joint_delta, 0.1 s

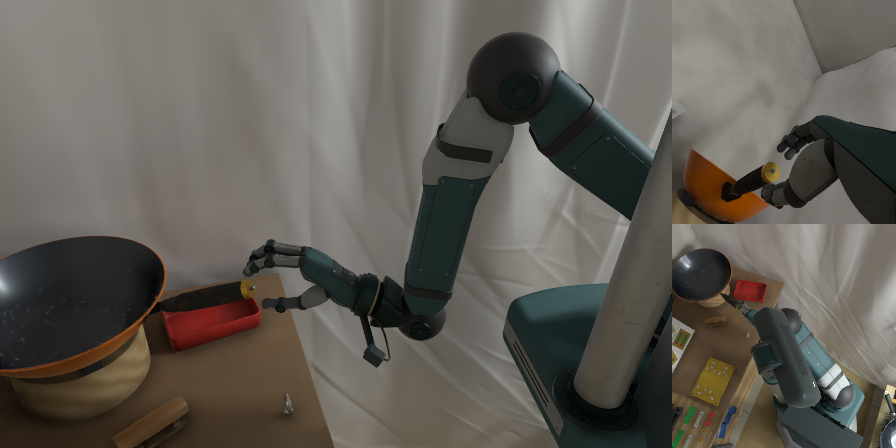R joints -77 45 130 -103 3, 172 557 1002, 18 93 -32, 12 31 94, 48, tips 15 15 124, 24 78 125, 6 77 125. Torso joints 611. Base. Camera -425 505 1468, 85 -8 -52, -9 -100 1

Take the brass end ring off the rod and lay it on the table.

R499514473514500493t500504500i500495500m500496500 B500500500
